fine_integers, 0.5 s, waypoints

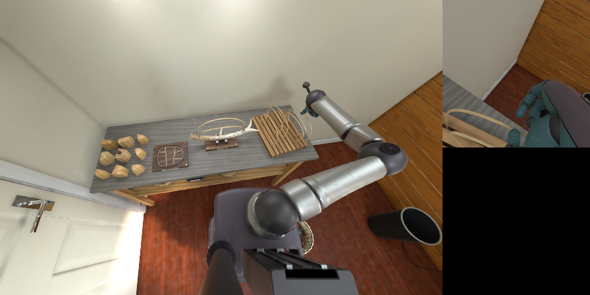R 633 -359 194, 24 11 -97, 30 -95 -3, 8, tips 17 30 106, 18 64 108, 6 43 74, -10 40 66, -21 39 59. Base. Head 0 60. Camera 9 151 865, 50 0 -87, 0 -100 0
63320,-35879,19430,-30135,-4548,-3860,842,1737,3003,10612,1773,6371,10766,621,4319,7370,-978,3973,6554,-2104,3914,5919,0,0,0,13,10478

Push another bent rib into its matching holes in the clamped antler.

63171,-35634,17101,-30121,-4542,-3876,860,1731,2974,10628,1817,6415,10758,640,4330,7401,-981,3974,6558,-2166,3886,5937,-10,-4,0,10,10473
